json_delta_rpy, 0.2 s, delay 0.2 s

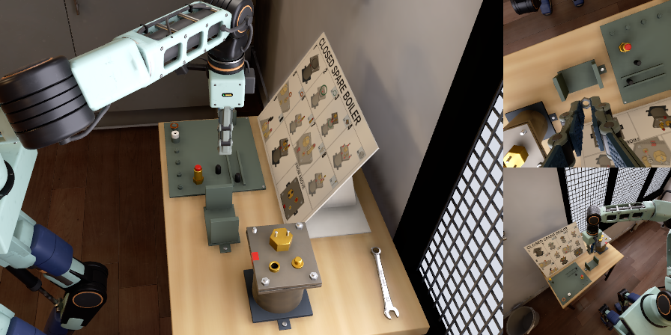R 497 77 1016, 0 0 -100, -2 100 0, 12. Base. Camera 458 -718 1735, 8 71 -70, 100 -7 5

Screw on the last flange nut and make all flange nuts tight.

{"arm": {"position": {"x": 17.7, "y": -43.1, "z": -3.9}, "grip": 0.00}}
